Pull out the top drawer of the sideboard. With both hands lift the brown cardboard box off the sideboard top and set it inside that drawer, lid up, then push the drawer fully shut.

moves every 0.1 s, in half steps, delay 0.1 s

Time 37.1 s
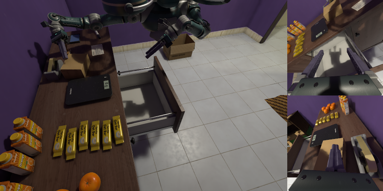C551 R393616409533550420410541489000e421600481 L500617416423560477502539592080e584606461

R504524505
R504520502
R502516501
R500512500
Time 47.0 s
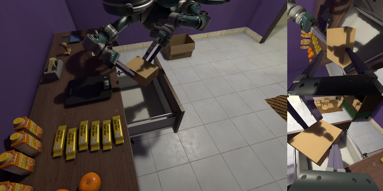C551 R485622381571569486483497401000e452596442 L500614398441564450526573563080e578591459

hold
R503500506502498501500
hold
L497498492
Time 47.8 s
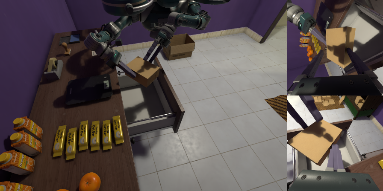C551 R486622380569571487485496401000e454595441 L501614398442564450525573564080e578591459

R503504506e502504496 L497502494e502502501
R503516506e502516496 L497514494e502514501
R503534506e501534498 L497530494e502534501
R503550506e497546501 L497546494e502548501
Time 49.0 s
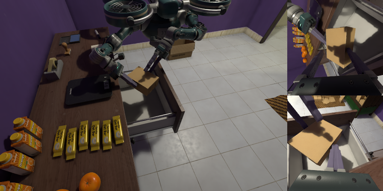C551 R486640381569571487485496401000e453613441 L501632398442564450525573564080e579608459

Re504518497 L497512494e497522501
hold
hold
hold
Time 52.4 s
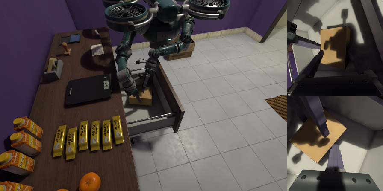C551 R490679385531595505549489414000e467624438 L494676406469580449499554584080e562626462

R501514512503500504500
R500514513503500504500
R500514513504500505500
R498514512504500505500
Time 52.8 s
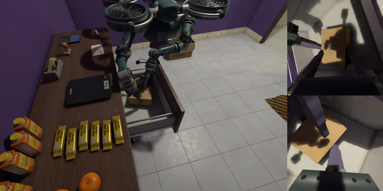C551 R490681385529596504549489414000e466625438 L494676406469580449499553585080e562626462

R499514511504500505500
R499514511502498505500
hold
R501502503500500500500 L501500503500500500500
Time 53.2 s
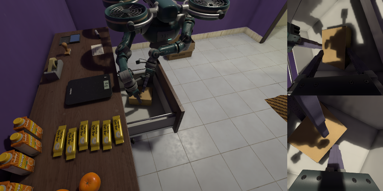C551 R490682385526596504550490414000e466626438 L494676406469580449499553585080e562626462

hold
hold
hold
hold
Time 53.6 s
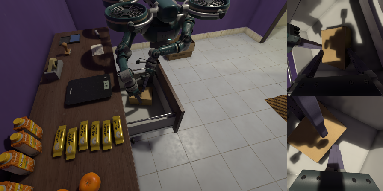C551 R491682385527596503549489414000e466625438 L494676407469581450499553585080e562626462

hold
R497498496 L503498504500500500500
R497494489500502500500 L503496511501498498500
R497488480496504498500 L502490517504498497500
R499484477495504497500 L499484515505498498500
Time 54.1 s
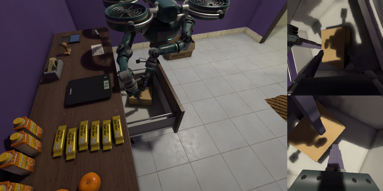C551 R490681384527596503548489413000e469623437 L494675409470581450499552585080e562625462

R506470476493508496500 L494472511504500505500
R516456477492512494500 L490460506503500511500
R529440474488518492500 L487448503503502515500
R540430471488522489500 L485438503504502518500
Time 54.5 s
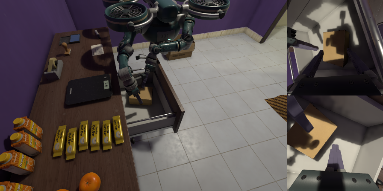C551 R493673379531595495541482411000e468620437 L492668410465581453496549587080e564623461

R555422468487526491500 L490432511505502521500e522478491
R567416462485528490500 L497428519505504521500e538478492
R576416465482528491500 L508428524507506522500
R580418472481530493500 L518432525509506522500
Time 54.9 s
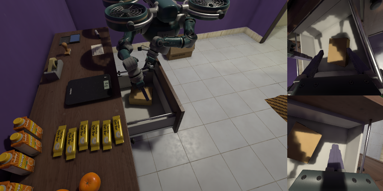C551 R506656372535591479522470407000e470616436 L492654414453577457492545589080e570619460

R581422479481532493500 L526436527509506522500
R585426483480532494500 L533440533509508522500
R587438489480532494500 L538450535509508522500
R589448494478532495500 L545458539510506523500
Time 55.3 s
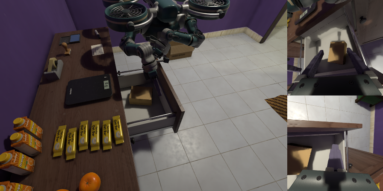C551 R522642368531586460501457410000e476612436 L498641420439571464490538592080e582620460

R586468499479534498500 L550468542511506522500
R581484504479534502500 L553474545512506520500
R572506508481534506500 L556484549513506518500
R560522511482534509500 L557490550514506516500e569522531
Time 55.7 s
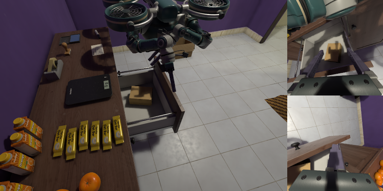C551 R538638369518579442482445419000e487611436 L508636429428564471488530595080e596625464

R543536513486532511500 L555498551513504514500
R528546512487530511500 L549502548512504511500
R513552509489526512500 L542508544509502509500
R503552506492524512500 L536512539508502506500
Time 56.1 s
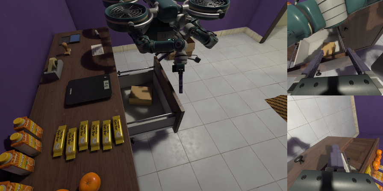C551 R545646371499574433471435430000e499614439 L519635438423559477488522597080e608629471

R495542504493520510500e530508511 L530516533509502505500
R491534504494516508500e521502507 L524516528507502504500
R487528503494514508500e515500506 L519516524505502503500
R489526503496514507500 L517516520505500503500
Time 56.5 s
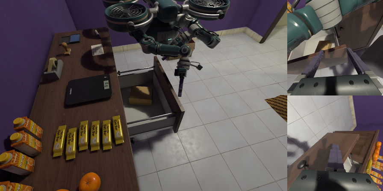C551 R544654372486570430467430437000e504616441 L524638444421558480488517598080e614633477

R493514501 L509510514
R497504501 L503504506
hold
hold
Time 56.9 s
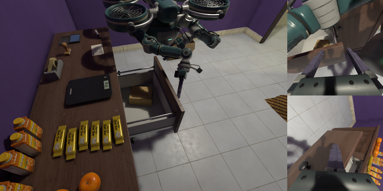C551 R543656372482569430466429439000e505616442 L525640446420557481488515598080e616634479

hold
R496500500497504501500
R490500497494506503500
R486500497493508505500e504498502
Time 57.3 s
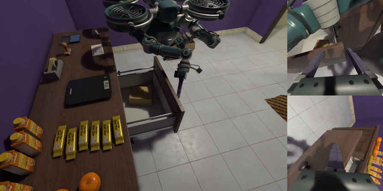C551 R542656372480568429465428441000e506616442 L525640446420558481488515598080e616634479

R484500496494508503500e503492499
R478500495494510503500
R472500492495510504500
R455500490497512505500
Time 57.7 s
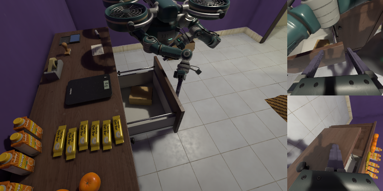C551 R540656371475564428464425445000e506616442 L526640446421558481488515598080e616634479

R434500484496514507500
R405500478498518508500
R391500475498520508500
R383500473500522509500
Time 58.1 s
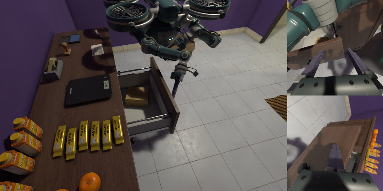C551 R530656369469563429462423449000e500616439 L526640446421558481488515598080e616634479

R380500474498524508500
R378500475498524508500
R375500476498522508500
R377500477499520506500
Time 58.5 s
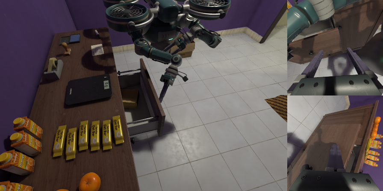C551 R512656364460561432458422454000e490616436 L526640446421558481488515598080e616634479

R374500478499520506500
R376498479499520506500
R376498479496520507500
R378498480496520507500
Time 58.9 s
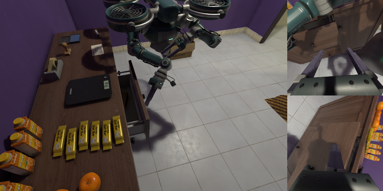C551 R494656359453560435455421459000e480616436 L526640446421558481488515598080e616634479

R379498482496518507500
R387498484497516505500
R398498488497514505500
R416498493499512506500
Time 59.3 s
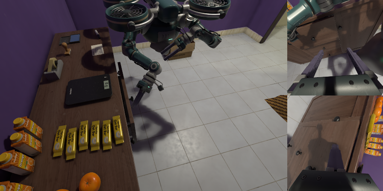C551 R478656355448558437454419463000e473616436 L526640446421558481488515598080e616634479

R431498498499512506500
R444498500499510506500
R447498502
R447498502
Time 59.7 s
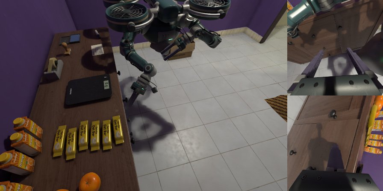C551 R472656354447557438454418465000e470616436 L526640446421558481488515598080e616634479

R447498502500510504500
R455498504
hold
hold
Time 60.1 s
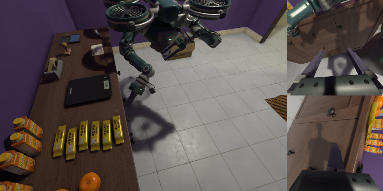C551 R470656353446557438454419465000e470616436 L527640446421558481488515598080e616634479

hold
R494498511501506503500
R532500517500506500540
R578500520500502496540
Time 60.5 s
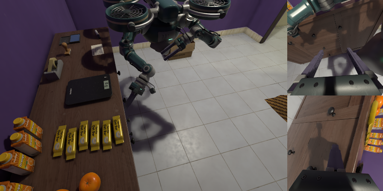C551 R472656355445557439453418466000e472616436 L525640446420557481488515598080e616634479

R609502520499498493540
R607500519498496490540
R585500519497496492540
R559500517499496493540
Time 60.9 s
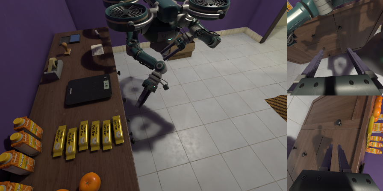C551 R491656358450559437449421466026e482616436 L526640446420558481488515598080e616634479

R547500513500496496540
R530500507500498496540
R512500502501500498536
R500500500500500500500
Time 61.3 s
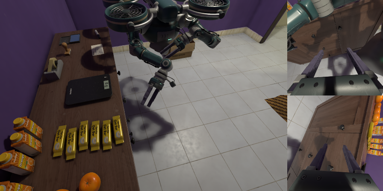C551 R498656360452561437448422465062e486616436 L525640446420558481488515598080e616634479

hold
hold
hold
hold
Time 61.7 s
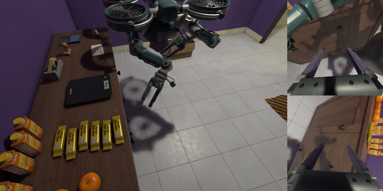C551 R498656360452560436448422465080e486616436 L525640446420558481488515598080e616634479

hold
hold
hold
hold
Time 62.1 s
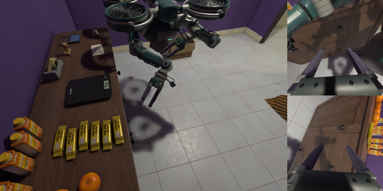C551 R498656360452560436448422465080e486616436 L525640446420558481488515598080e616634479

hold
hold
hold
hold
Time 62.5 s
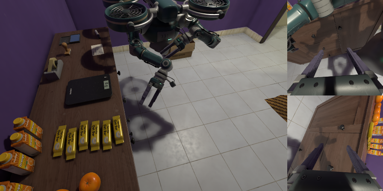C551 R498656360452560436448422465080e486616436 L525640446420558481488515598080e616634479

done
